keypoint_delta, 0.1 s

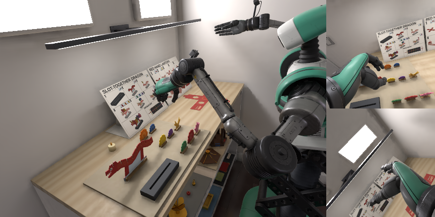R 313 88 1171, -99 14 -8, -7 2 100, 96, tips 15 -12 123, 21 106 124, 4 106 125, -13 107 122, -28 104 102. L -8 303 723, 4 91 41, 92 13 -37, 27, tips 15 -25 124, 24 -67 125, 6 -68 125, -10 -40 66, -21 -39 59. Base. Camera 580, -4 43 90, 100 10 0

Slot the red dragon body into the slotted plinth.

R500500500 L485508506473514464490515460t501492498i499504499m500504499r500500498l500500498 B500500500
